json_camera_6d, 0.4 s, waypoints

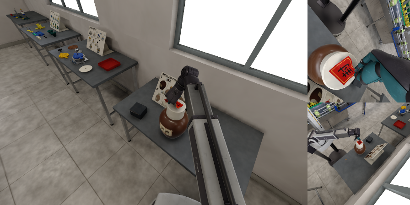R 122 -8 822, -1 23 97, -62 76 -18, 0, tips 14 42 122, 23 53 121, 4 52 122, -8 29 65, -17 31 57. Base. Head 24 47. Camera 958, 0 -68 -73
{"arm": {"position": [0.122, -0.008, 0.822], "rotation": [0.781, 0.610, -0.135, -0.624, 0.760, -0.180], "gripper": 0.000, "thumb": [0.014, 0.042, 0.122], "index": [0.023, 0.053, 0.121], "middle": [0.004, 0.052, 0.122], "ring": [-0.008, 0.029, 0.065], "little": [-0.017, 0.031, 0.057]}, "base": [0.000, 0.000, 0.000], "head": [0.419, 0.821]}

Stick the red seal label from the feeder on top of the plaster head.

{"arm": {"position": [0.123, -0.003, 0.825], "rotation": [0.810, 0.578, -0.098, -0.585, 0.784, -0.208], "gripper": 0.000, "thumb": [0.014, 0.065, 0.110], "index": [0.020, 0.041, 0.116], "middle": [0.005, 0.040, 0.116], "ring": [-0.008, 0.029, 0.064], "little": [-0.016, 0.031, 0.057]}, "base": [0.000, 0.000, 0.000], "head": [0.417, 0.821]}
